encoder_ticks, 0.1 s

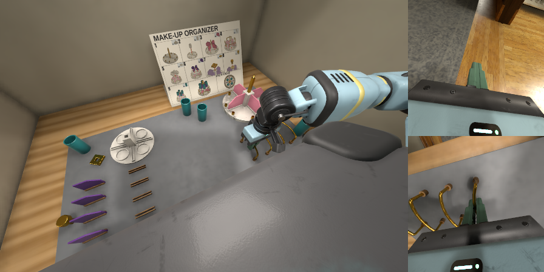R joints 115 74 -105 137 -104 78 -115, 340 -305 839, 0 0 -100, 1 100 0, 5. L joints 30 18 -114 39 -85 45 -155, -161 267 388, -82 0 -57, 0 100 0, 0. Torso joints 397. Base. Head -25 56. Camera 182 -30 1289, 51 -24 -83, -42 -91 0
3354,2890,851,3610,865,2940,744,5,2387,2258,753,2489,1084,2559,281,0,397,0,0,2048,1763,2685

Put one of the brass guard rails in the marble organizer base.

3378,2898,875,3622,902,2967,740,0,2387,2258,754,2489,1084,2559,281,0,397,0,0,2048,1763,2685
